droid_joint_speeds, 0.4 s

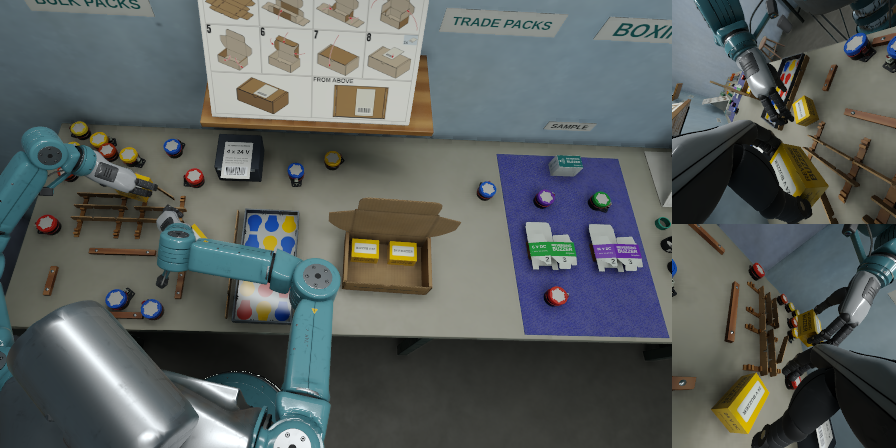R joints 83 -1 -85 95 35 -76 34, 484 132 99, 30 -17 -94, 55 83 3, 85, tips 15 -3 124, 21 97 125, 4 97 125. L joints 64 50 -37 93 88 -85 -70, 552 284 146, 34 10 -93, 5 99 13, 66, tips 15 -5 124, 21 -86 125, 4 -86 125. Torso joints 249. Base. Camera 151 -258 1095, 40 4 -92, 21 -98 5

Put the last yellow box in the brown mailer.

[-0.05, -0.01, -0.04, -0.04, -0.06, 0.05, 0.01, 0.12, 0.000, 0.000, 0.000, 0.000, 0.000, 0.000, 0.000, 0.000, 0.000, 0.05, -0.06, -0.02, -0.10, -0.02, -0.02, -0.04, 0.46, 0.000, 0.000, 0.000, 0.000, 0.000, 0.000, 0.000, 0.000, 0.000, 0.000, 0.000, 0.000, 0.000]
